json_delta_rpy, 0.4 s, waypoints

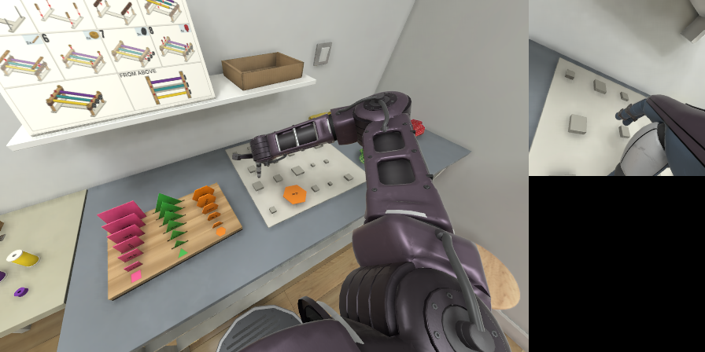R 558 -254 99, 11 -1 -99, 84 -53 10, 81, tips 13 -11 103, 20 88 105, 5 90 105, -8 34 55, -18 33 50. Base. Head -28 47. Camera 122 -40 558, 60 -32 -73, -47 -88 0

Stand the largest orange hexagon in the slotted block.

{"arm": {"position": {"x": -128.6, "y": -80.4, "z": -51.7}, "rotation": {"roll": 0.1, "pitch": 5.2, "yaw": 18.2}, "thumb": {"thumb_x": 0.1, "thumb_y": 0.6, "thumb_z": -0.1}, "index": {"index_x": -0.6, "index_y": 0.8, "index_z": -0.2}, "middle": {"middle_x": -0.1, "middle_y": 0.2, "middle_z": -0.1}, "ring": {"ring_x": 0.0, "ring_y": -0.1, "ring_z": -0.5}, "little": {"little_x": 0.2, "little_y": -0.1, "little_z": -0.3}}, "base": {"forward": 0.1, "left": -0.1, "turn_left": 0.0}, "head": {"pan": -0.1, "tilt": 0.0}}
